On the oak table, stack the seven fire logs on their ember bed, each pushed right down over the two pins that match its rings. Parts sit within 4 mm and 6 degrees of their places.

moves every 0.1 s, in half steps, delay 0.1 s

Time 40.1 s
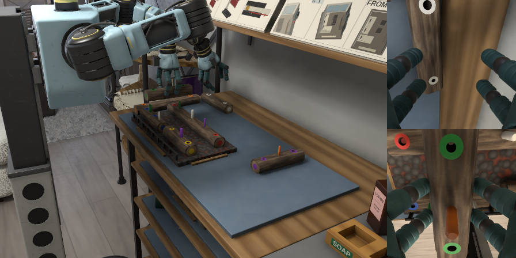C525 R479605566501600497540497408037t519474629i519526630m481526630r481473630e501534494 L526612614538590521576456548056t519537631i519464631m481464631r481536631e434542623

R487528521504514500500
R496514506
hold
hold
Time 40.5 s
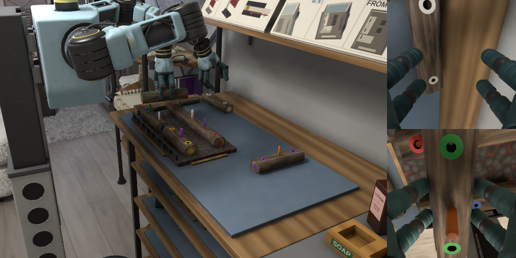C525 R476610571501600498531498405037t519474629i519526630m481526630r481474630e497537500 L526612613538590521576456548056t519537631i519464631m481464631r481536631e434542623

hold
hold
hold
R500498494
R500498492
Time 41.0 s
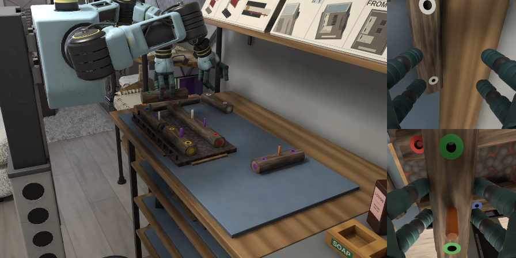C525 R476610571501600498531498405037t519474629i519526630m481526630r481474630e497537500 L526612613538590521576456548056t519537631i519464631m481464631r481536631e434542623

hold
R500500496
hold
hold
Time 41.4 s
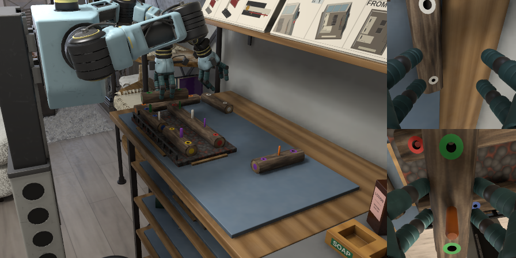C525 R476610570501600498531498405037t519474629i519526630m481526630r481474630e497537500 L526612613538590521576456548056t519537631i519464631m481464631r481536631e434542623

Rt499532486i501452469m501452469r501548470
hold
R498502496500498502500
R500508494
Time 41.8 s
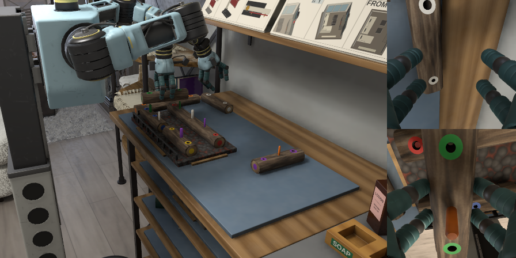C525 R476610570501600498531498405037t518473629i519526630m481526630r481474630e497537500 L526612613538590521576456548056t519537631i519464631m481464631r481536631e434542623

R500514494
R500516496
R498518498
R498516498
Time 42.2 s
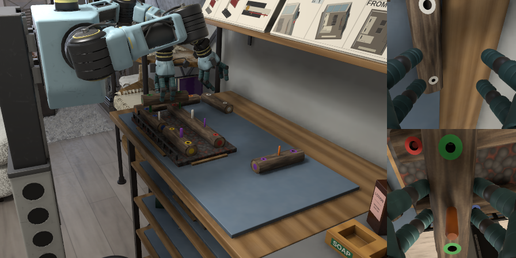C525 R477613570500600498532498405037t518473629i519526630m481526630r481474630e497538500 L526612613538590521576456548056t519537631i519464631m481464631r481536631e434542623

hold
hold
hold
hold
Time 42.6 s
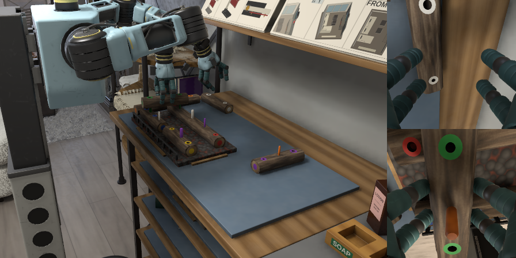C525 R477615570500600498532498405037t518473629i519526630m481526630r481474630e497539500 L526612613538590521576456548056t519537631i519464631m481464631r481536631e434542623

R498510496
R498522496
R498530496
R498532498
